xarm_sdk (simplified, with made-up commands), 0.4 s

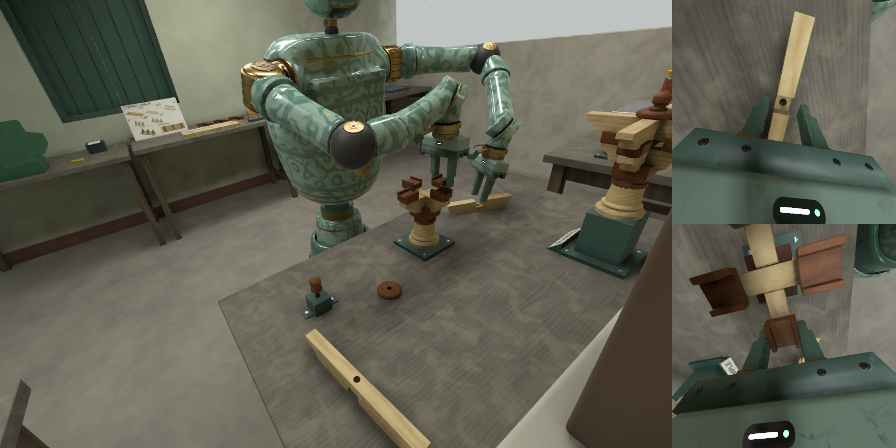R 402 37 174, 0 -1 -100, -99 17 0, 37. L 421 243 57, -12 -17 -98, -82 58 0, 40. Base. Camera 788 -667 510, -67 55 -50, 68 72 -11
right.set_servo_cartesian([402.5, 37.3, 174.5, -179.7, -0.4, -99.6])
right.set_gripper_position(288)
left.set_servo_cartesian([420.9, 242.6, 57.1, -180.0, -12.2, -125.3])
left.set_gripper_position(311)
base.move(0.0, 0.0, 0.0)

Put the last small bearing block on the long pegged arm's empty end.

right.set_servo_cartesian([402.6, 37.3, 174.4, -179.7, -0.4, -99.6])
right.set_gripper_position(0)
left.set_servo_cartesian([421.0, 243.4, 15.4, -179.9, -12.2, -125.2])
base.move(0.1, 0.0, 0.0)
